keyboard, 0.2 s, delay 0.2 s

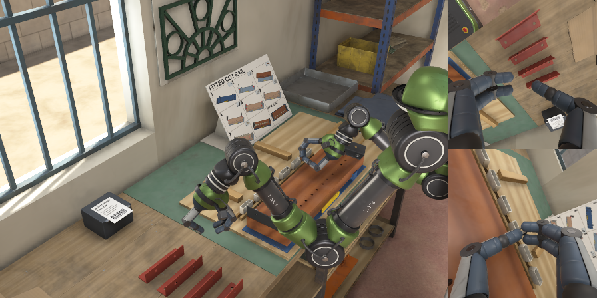R 250 902 1350, -85 50 19, -29 -72 63, 0, tips 0 -8 129, 12 7 131, -12 7 131. L -55 839 915, -8 100 -1, -95 -8 -31, 26, tips 0 22 129, 12 -21 130, -12 -21 130. Base. Camera 1033, -1 54 84, 100 2 0

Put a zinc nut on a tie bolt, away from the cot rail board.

R> a3 s9 i13 q8 l2
